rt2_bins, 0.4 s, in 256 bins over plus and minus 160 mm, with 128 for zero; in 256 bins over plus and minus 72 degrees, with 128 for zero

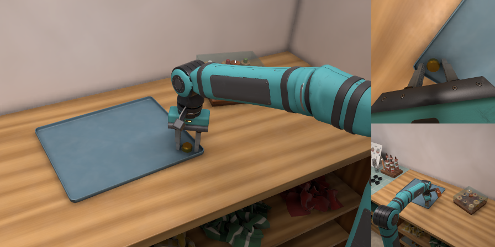R 521 304 21, 0 0 -100, 24 97 0, 43. Base. Camera -353 460 748, 80 -13 -59, -13 -99 4

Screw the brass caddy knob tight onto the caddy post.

0 128 128 137 128 128 128 206 128 128 128
